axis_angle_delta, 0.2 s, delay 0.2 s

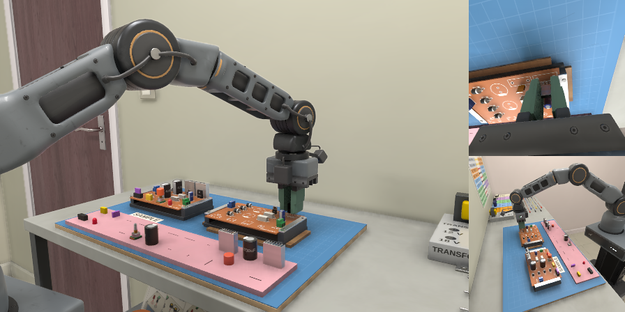R 588 -266 68, 0 0 -100, -18 -98 0, 15. Base. Camera -141 -496 306, 88 44 -17, 44 -90 -1

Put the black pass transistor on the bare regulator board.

position: 0.0 0.0 -0.3; gripper: 0.0
base: 0.0 0.0 0.0
